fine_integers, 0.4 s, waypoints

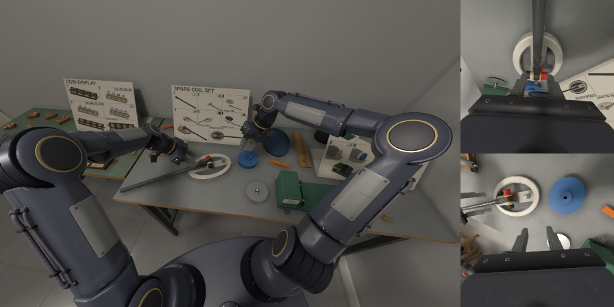R 464 -184 173, 4 36 -93, 3 -93 -35, 38. L 519 44 94, 5 -58 -82, 100 6 1, 42. Base. Camera 48 -18 649, 64 -15 -76, -23 -97 0
46367,-18367,17343,-27776,-272,-654,3816,51918,4437,9378,18045,19088,-5614,4179,0,0,0

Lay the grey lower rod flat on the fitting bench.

46396,-18372,17332,-27774,-268,-662,3816,52189,1076,4497,17703,19548,-5608,4179,14,-7,0
